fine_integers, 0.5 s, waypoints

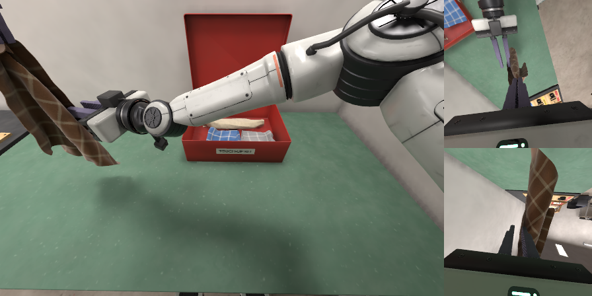R 479 339 1077, 36 92 -14, -93 37 0, 20. L 445 350 1233, -1 28 -96, -94 34 10, 3. Base. Head 0 46. Camera 151 0 1280, 70 0 -72, 0 -100 0
47897,33864,107676,-10073,14811,8757,1986,44543,35003,123255,-16862,24392,3512,282,0,0,0,17,7992

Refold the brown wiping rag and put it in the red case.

48017,34659,101523,-10069,14818,8754,1986,44529,35020,123280,-16867,24388,3512,530,-16,1,0,18,7992
